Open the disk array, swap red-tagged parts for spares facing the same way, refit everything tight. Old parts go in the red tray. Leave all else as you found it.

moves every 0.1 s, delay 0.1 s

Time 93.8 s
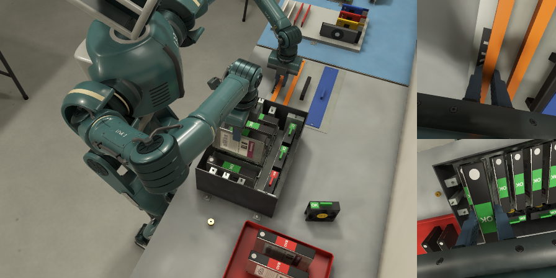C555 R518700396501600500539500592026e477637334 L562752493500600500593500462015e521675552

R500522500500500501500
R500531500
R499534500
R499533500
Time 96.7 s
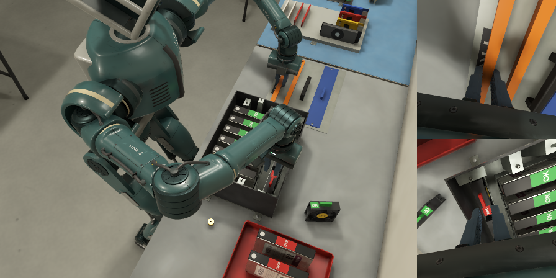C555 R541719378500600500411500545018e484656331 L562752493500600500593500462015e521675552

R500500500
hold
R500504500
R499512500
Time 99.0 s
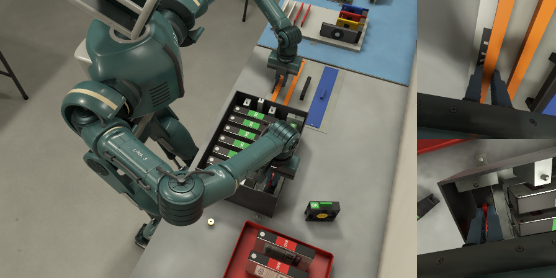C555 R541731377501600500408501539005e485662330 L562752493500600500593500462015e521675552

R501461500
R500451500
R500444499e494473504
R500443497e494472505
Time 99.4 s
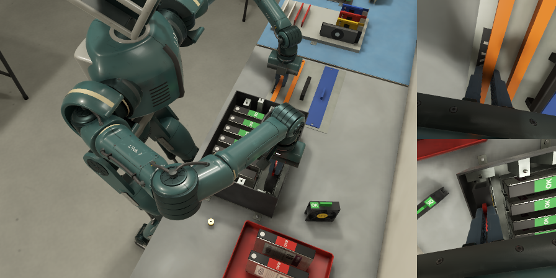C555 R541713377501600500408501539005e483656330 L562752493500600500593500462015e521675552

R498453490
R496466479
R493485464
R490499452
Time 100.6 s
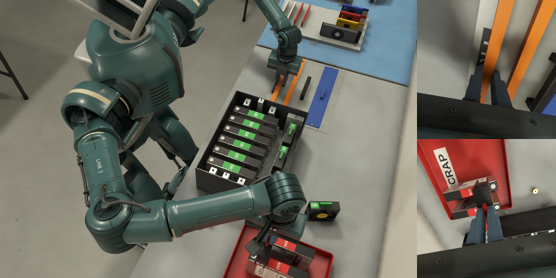C555 R530699320500600501408500539005e457655314 L562752493500600500593500462015e521675552

R490513451
R492524459
R495538475e496513496
R497549488e496516496
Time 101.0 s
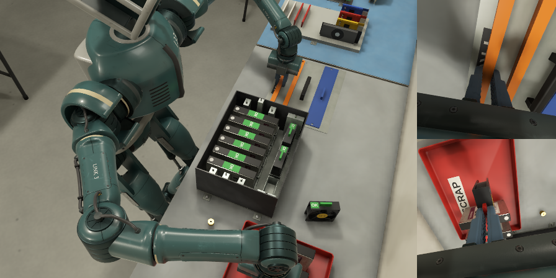C555 R526707300500600500408500539005e453659311 L562752493500600500593500462015e521675552

R499551497e500517497
R500547500e500514499
R500534500
R500520501
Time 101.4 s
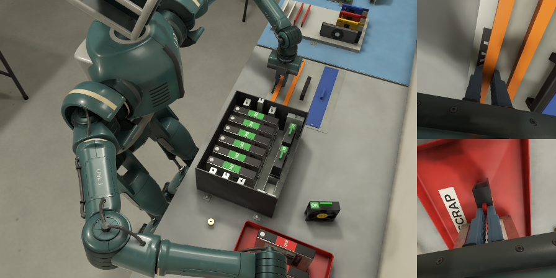C555 R525729298500600500408500539005e452666310 L562752493500600500593500462015e521675552

R500508501
R500503500
hold
hold
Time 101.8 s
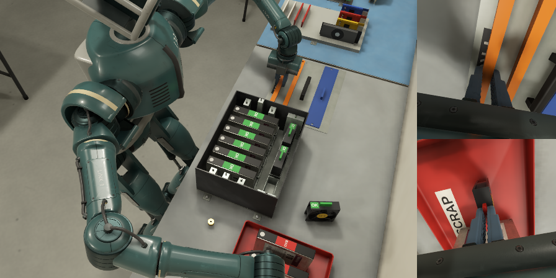C555 R525732298500600500408500539005e452668310 L562752493500600500593500462015e521675552

R500501500
R500501500500500500521
hold
hold
hold
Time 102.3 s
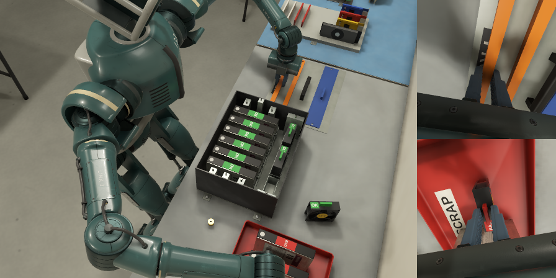C555 R525732298500600500408500539020e452668310 L562752493500600500593500462015e521676552

R500497501
R502489503500501500500
R506481507500504500500
R515481517500510500500
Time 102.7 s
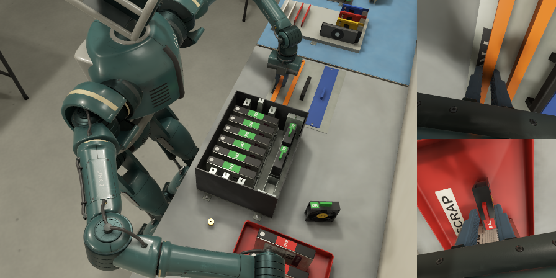C555 R526730298500600500408500540026e452667310 L562752493500600500593500462015e521676552

R524486528500515500500
R530492536500519501500
R535495541500523500500
R536497543500524500500
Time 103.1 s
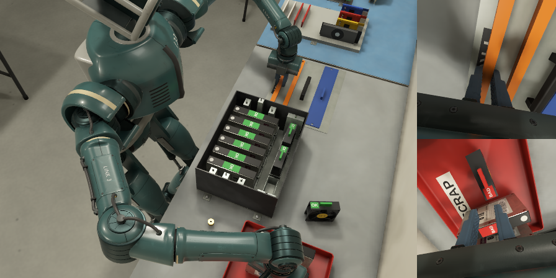C555 R535724310500600500419500558026e461664314 L562752493500600500593500462015e521676552

R536498544500524500500
R536498543500524500500
R537498543500524500500
R537497543500524499500e537496532
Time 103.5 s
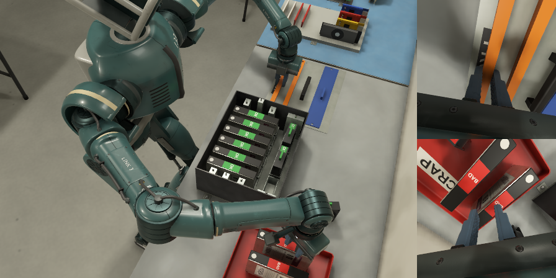C555 R551722329500600500445500583026e477663323 L562752493500600500593500462015e521676552

R536497542500524499500
R536497542500524500500
R535498542500524500500
R530498536500520499500
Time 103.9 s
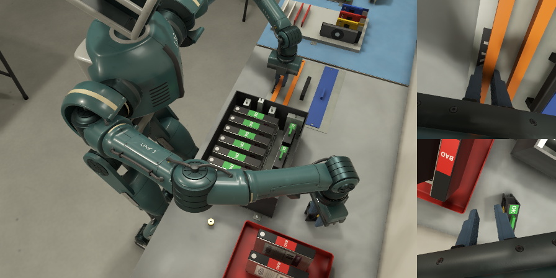C555 R567721348500600500479500598026e493663340 L562752493500600500593500462015e521675552

R523498527500515499500
R512499514500508500500
R504500504
hold
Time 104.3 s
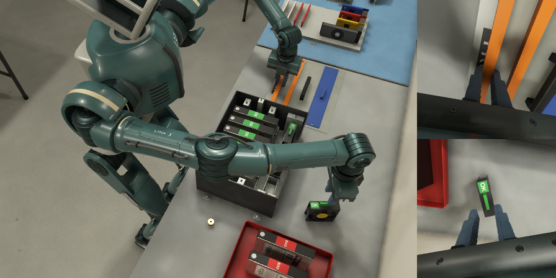C555 R577720360500600500502500600026e502665356 L562752493500600500593500462015e521675552

hold
R499509499
R498518499
R498524499
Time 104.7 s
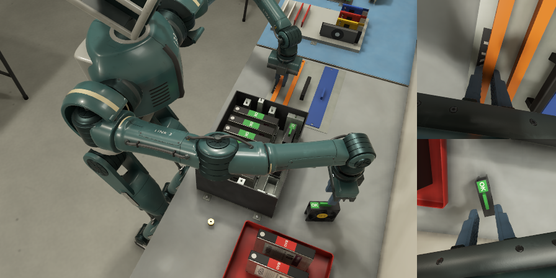C555 R577722360500600500502500600026e502666356 L562752493500600500593500462015e521675552

R499523500
R499518500
R500512500
R500506500
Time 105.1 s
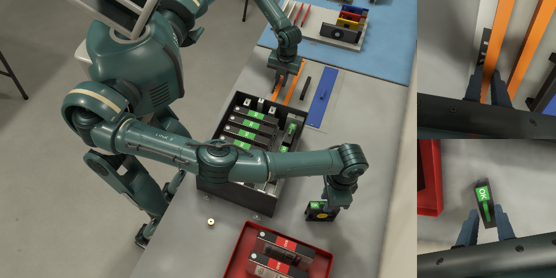C555 R576731360500600500502500600026e502671354 L562752493500600500593500462015e521675552

hold
hold
R500500500500500499474
hold
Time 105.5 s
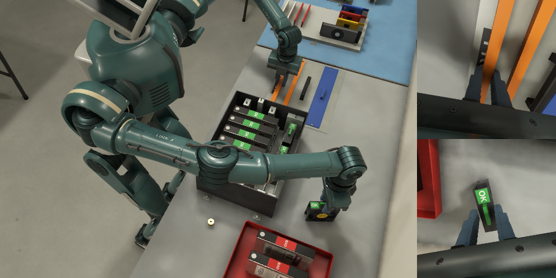C555 R576733360500600500502500600026e502671355 L562752493500600500593500462015e521675552

hold
hold
hold
hold
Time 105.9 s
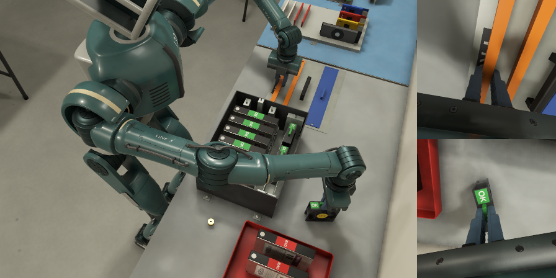C555 R576733360501600500502500600006e502671354 L562752493500600500593500462015e521675552

hold
hold
R499489501500502500500
R496476502500506500500
R490463505500516500500
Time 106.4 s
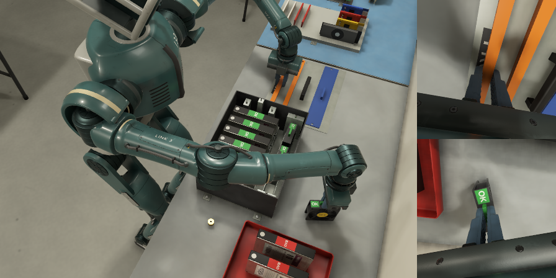C555 R576730360501600500504500600005e502670353 L562752493500600500593500462015e521675552

R483455508500526501500
R480449510500532501500
R478449511500536500500
R475452512500541500500e482465488
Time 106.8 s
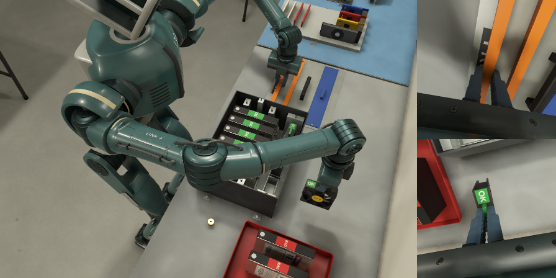C555 R569710364501600500544500590005e497658347 L562752493500600500593500462015e521675552

R472458513500545501500
R469473515501549501500
R468491516501551500500
R468502516500553500500
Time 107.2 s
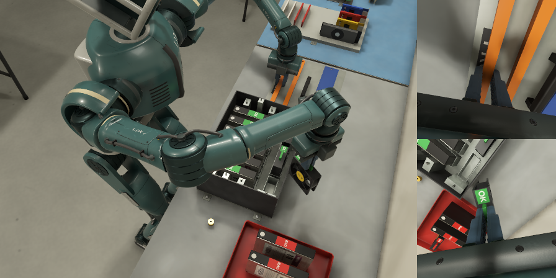C555 R556695370501600500591499541005e488645341 L562752493500600500593500462015e521675552

R469507516500551501500
R473511513501544501500
R478513510501535500500e490492495
R488508506500520500500
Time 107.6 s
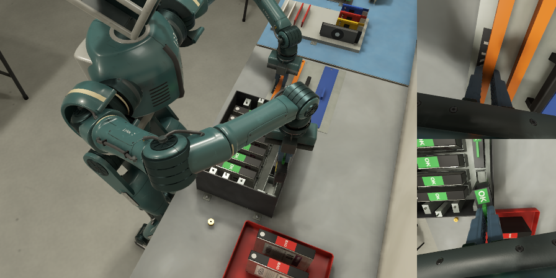C555 R543699376501600500596499472005e481640336 L562752493500600500593500462015e521675552

R496502503
R500500500
hold
hold
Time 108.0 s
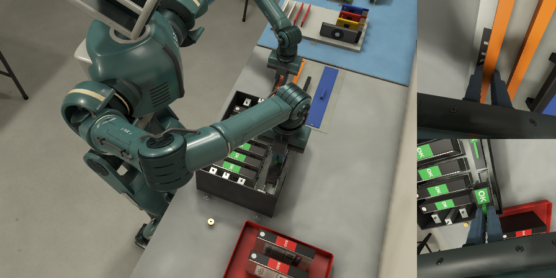C555 R541700377501600500592499462005e479638335 L562752493500600500593500462015e521675552

hold
R500511502500501500500
R501523503
R501532503
R500536501
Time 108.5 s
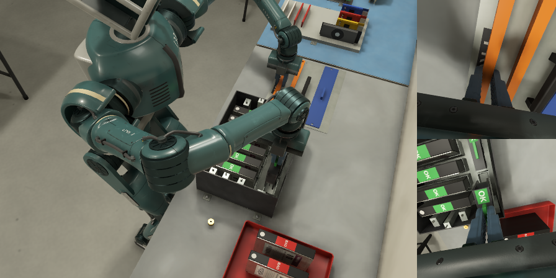C555 R542705377501600500592499461005e481640335 L562752493500600500593500462015e521675552

R499537500
R499536500
R499532501
R500528500
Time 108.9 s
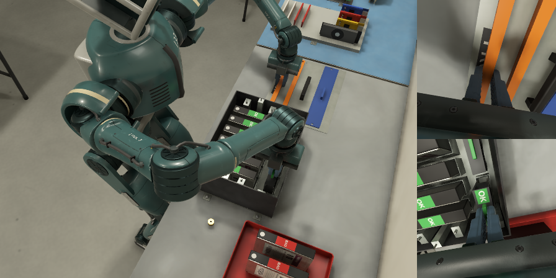C555 R542721378501600500592499461005e484647334 L562752493500600500593500462015e521675552

R500521500
R500515500501500500500
R500508500
hold
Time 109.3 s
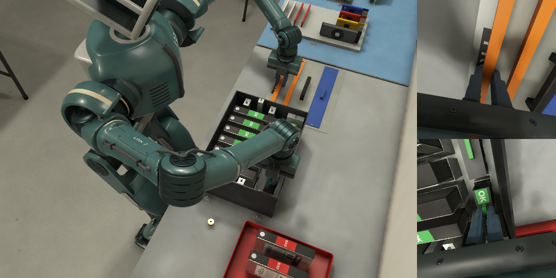C555 R542731378501600500592499461005e486652334 L562752493500600500593500462015e521675552

hold
R500502500500500500513
hold
hold
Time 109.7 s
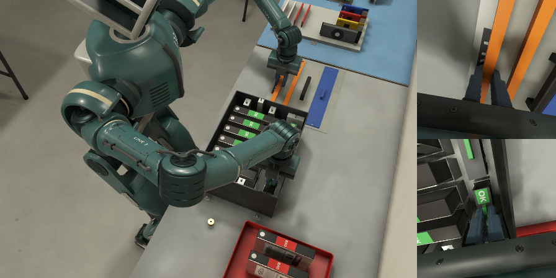C555 R542732378501600499592499461011e486652334 L562752493500600500593500462015e521675552

hold
R499499500 L500498500
R499487500 L500486499
R499473498 L498472496
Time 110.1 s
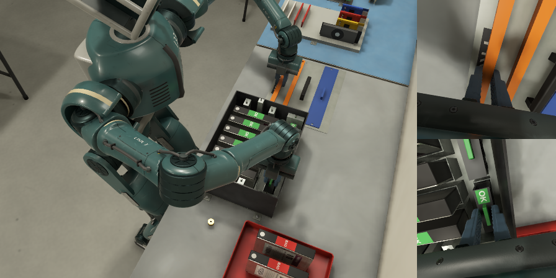C555 R541731378501600500592499461018e486652334 L562752493500600500593500462015e521675552

R497467493 L495457492
R494470487 L493446488
R490482478e482490488 L492442486500500501500
R486492469 L490443484
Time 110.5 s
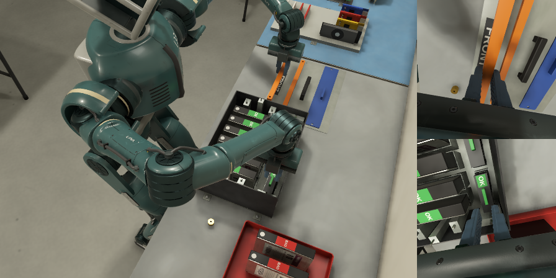C555 R540718373501600500592499461018e481647332 L559731489501600500592499462015e519672553

R482494459 L486450478
R479492453500500501500 L481461470e516483485
R478491450 L475478460e522483478
R477490450 L470492453
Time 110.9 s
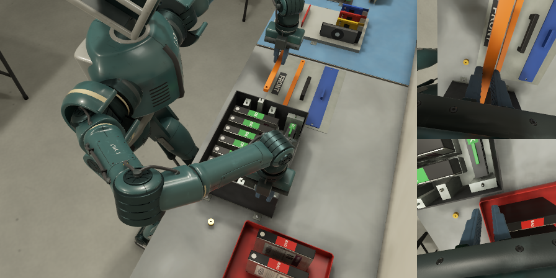C555 R532715355500600500592500461018e468646322 L552712479500600500592500462015e524667549

R477489450 L467502449
R478489452 L467505449
R482491459e472503490 L467506448e529487452
R486494469e480501494 L467506448e526486446
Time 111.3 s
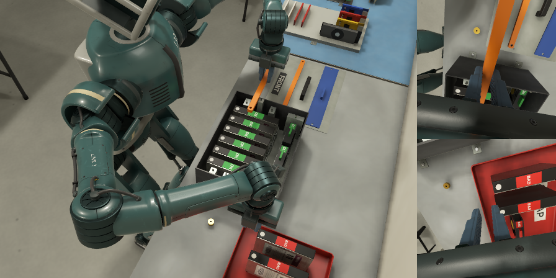C555 R522710333500600500592500461018e452649314 L538712456500600501592500462015e537661534

R493496483 L467506449e522489442
L467506449e517492438
R500500500 L467505448e512493435
L467505449e506494435
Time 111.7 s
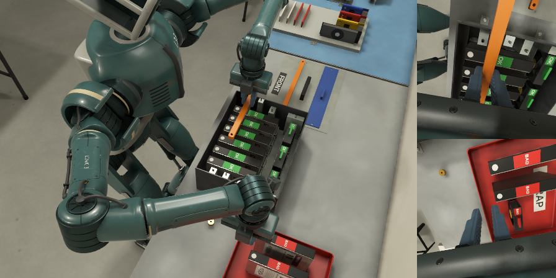C555 R519709327500600500592500461018e446649312 L524715434500600501592500462015e547656508

L472505456e501496445
L478504465
L488502480
hold
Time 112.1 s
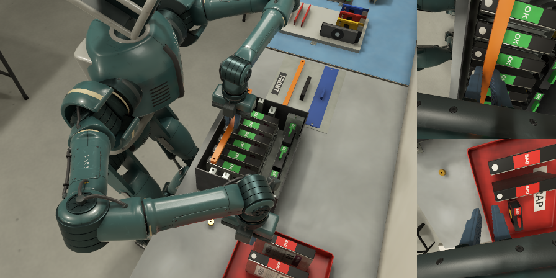C555 R519709327500600500592500461018e446649312 L512716416500600501592501461015e549654483

hold
hold
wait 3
L501500500
hold
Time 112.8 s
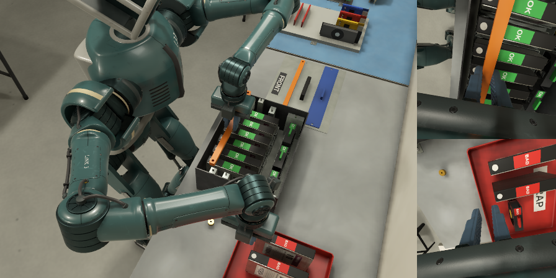C555 R519709327500600500592500461018e446649312 L512716416500600500592501462015e548654481

hold
hold
L500509500
L499518500499499500500
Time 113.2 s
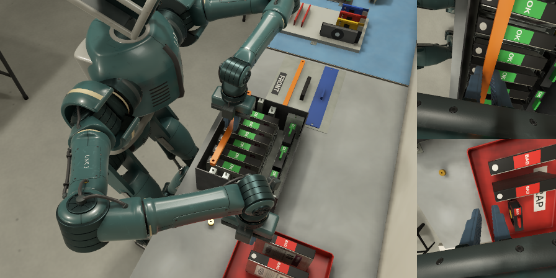C555 R519709327500600500592500461018e446649312 L513717416500600500592500462015e548654481

L499519500
L500514500
L500513500
L500512500
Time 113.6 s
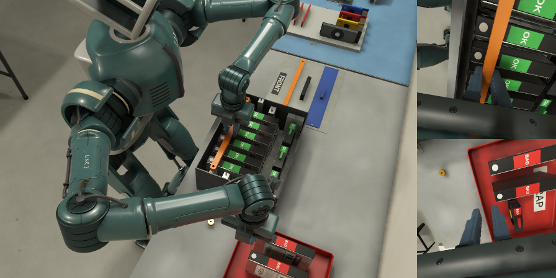C555 R519709327500600500592500461018e446649312 L512724416500600500593500463015e549658481

L500513500
R500500500 L500514501
L500515501
hold
hold
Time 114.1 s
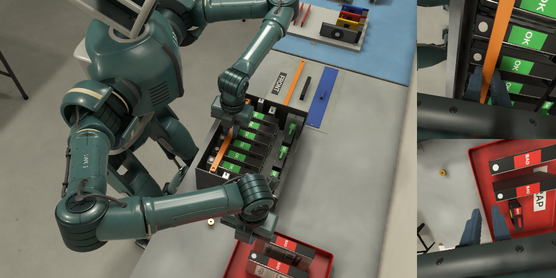C555 R519709327500600500592500461018e446649312 L512726415500600499593500463015e550659480

L500510501
L500506501
L500502501
L500498501
hold
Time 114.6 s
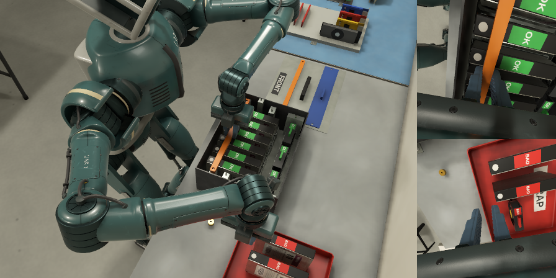C555 R519709327500600500592500461018e446649312 L512726415500600499593500463015e550659480

hold
L500498501501500501519
hold
hold
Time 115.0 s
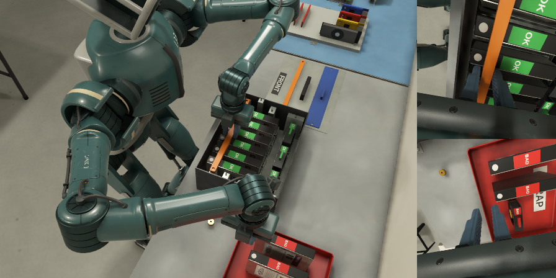C555 R519709327500600500592500461018e446649312 L512726416499600500593500463025e550659480

hold
L501498500
L505487505
L511477513
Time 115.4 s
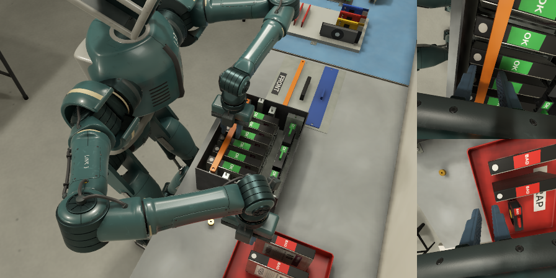C555 R519709327500600500592500461018e446649312 L513724416499600500593501463034e549659481

L522479527
L533486540500500500503
L540490547e494500564
L541493548
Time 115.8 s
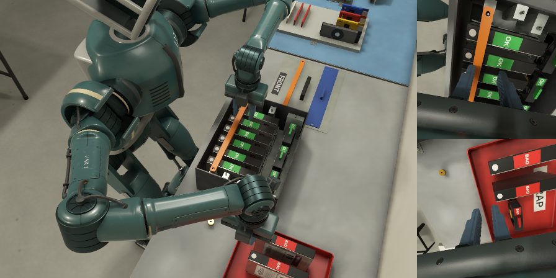C555 R519709327500600500592500461018e446649312 L524716430499600499593500463037e549656497

L540496548
L541497548
L541500549
L541503549
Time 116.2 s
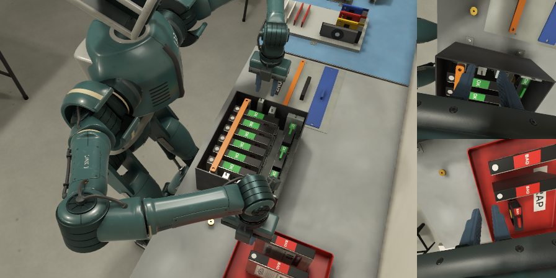C555 R519709327500600500592500461018e446649312 L542714451499600499593500463037e542660524

L541505548501500499500
L541506548e478507530
L541506548
L540506547
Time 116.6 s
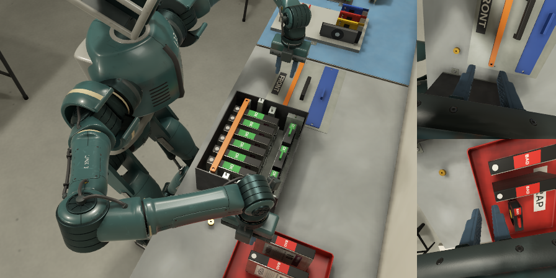C555 R519709327500600500592500461018e446649312 L560716473500600499593500463037e532665541

L534506541
L527505532
L516502518
hold
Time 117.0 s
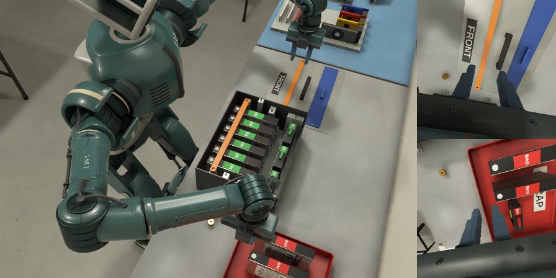C555 R519709327500600500592500461018e446649312 L573719489499600499593500463037e526668548

hold
hold
hold
hold
L500500499
